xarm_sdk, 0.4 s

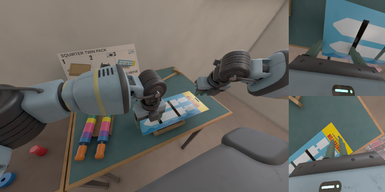R 436 -423 128, 36 -18 -92, -43 -90 1, 14. L 411 -132 79, -1 1 -100, -1 -100 -1, 87. Base. Head -22 45. Camera 215 -31 464, 65 -27 -71, -38 -93 0
right.set_servo_cartesian([435.8, -423.4, 128.0, 179.5, -23.7, -25.0])
right.set_gripper_position(112)
left.set_servo_cartesian([410.7, -132.2, 79.0, -179.6, 0.4, -0.4])
left.set_gripper_position(669)
base.move(0.0, 0.0, 0.0)
head.move(-22.3, 45.2)

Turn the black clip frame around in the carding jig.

right.set_servo_cartesian([436.0, -423.5, 127.7, 179.4, -23.7, -25.1])
left.set_servo_cartesian([408.1, -129.2, 83.9, -180.1, 0.6, -0.4])
left.set_gripper_position(650)
base.move(-0.1, 0.0, 0.0)
